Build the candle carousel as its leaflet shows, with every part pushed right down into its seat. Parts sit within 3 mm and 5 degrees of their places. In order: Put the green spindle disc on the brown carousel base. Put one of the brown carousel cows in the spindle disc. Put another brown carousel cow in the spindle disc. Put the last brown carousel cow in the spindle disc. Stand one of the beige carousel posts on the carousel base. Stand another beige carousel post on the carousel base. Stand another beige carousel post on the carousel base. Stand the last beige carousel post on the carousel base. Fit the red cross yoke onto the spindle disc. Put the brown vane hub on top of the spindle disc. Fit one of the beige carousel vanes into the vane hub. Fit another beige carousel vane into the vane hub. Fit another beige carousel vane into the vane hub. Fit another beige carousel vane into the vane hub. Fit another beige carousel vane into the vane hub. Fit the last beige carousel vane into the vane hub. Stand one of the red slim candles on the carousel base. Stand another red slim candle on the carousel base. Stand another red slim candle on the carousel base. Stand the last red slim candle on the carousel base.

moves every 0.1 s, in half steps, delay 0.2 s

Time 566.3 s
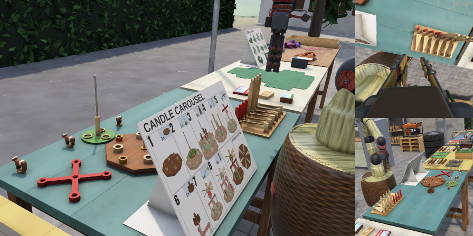C522 R585556524500600502527498596040e625443437

R425518496501492509500
R410522493501490511500
R398524489503490511500
R394524490502488513500
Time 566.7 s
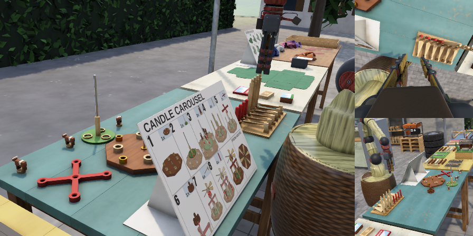C522 R574559523497600503523498597040e624443440

R391524487501488515500
R392524489501490515500
R392524489501490515500
R392524489501488515500
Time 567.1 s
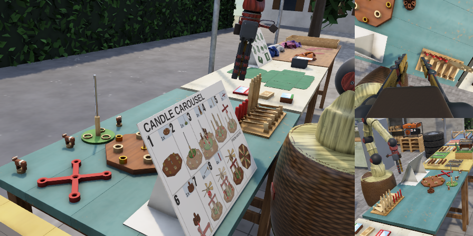C522 R552564520489599503515498599040e619443449

R390524489501488515500
R390524489501488515500
R392526489499488515500
R392524489499488515500
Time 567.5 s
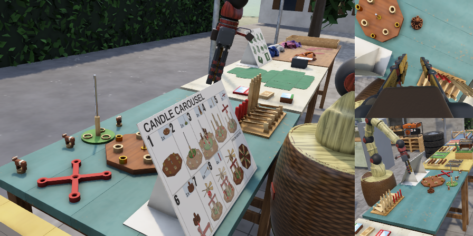C522 R529570518481598503508498600040e610445457

R392524489499488515500
R392524489499490515500
R392524489499490516500
R390524489499488516500
